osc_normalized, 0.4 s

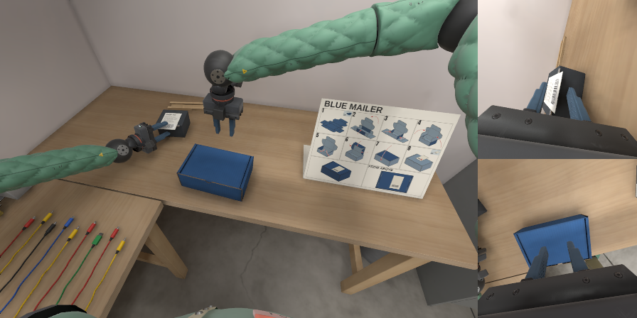R 669 70 202, 1 0 -100, -25 -97 0, 38. L 815 342 78, 82 -54 -18, -21 1 -98, 39. Base. Head 2 48. Camera 143 7 656, 66 2 -75, 3 -100 0

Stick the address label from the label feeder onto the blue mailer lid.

[-0.001, 0.002, 0.001, 0.000, 0.000, 0.000, 0.31, -0.001, 0.000, 0.004, -0.002, 0.000, 0.011, 0.99, 0.000, 0.000, 0.000, 0.000, 0.000]
